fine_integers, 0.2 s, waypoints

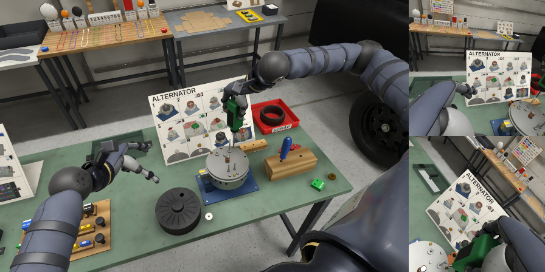R 521 -88 318, -1 2 -100, 100 3 -1, 36, tips 15 21 124, 21 72 125, 4 72 125, -13 71 121, -28 68 109. L 519 215 303, -18 -68 -71, -97 26 0, 96, tips 15 12 123, 24 -106 124, 6 -106 125, -10 -40 66, -22 -39 59. Base. Camera 101 312 804, 58 -39 -71, -59 -80 -4
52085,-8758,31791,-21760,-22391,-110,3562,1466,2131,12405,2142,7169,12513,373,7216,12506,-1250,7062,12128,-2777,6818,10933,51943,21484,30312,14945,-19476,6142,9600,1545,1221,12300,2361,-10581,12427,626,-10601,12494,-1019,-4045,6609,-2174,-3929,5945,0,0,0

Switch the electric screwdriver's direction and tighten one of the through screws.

52143,-8862,30978,-21711,-22256,206,2103,1882,6229,10792,2002,4830,11803,471,5941,12108,-1188,6573,12035,-2769,6804,10931,52093,21428,30285,14947,-19464,6122,9600,1569,1143,12338,2353,-10564,12395,619,-10686,12470,-1028,-4045,6540,-2076,-3816,5772,25,0,-1
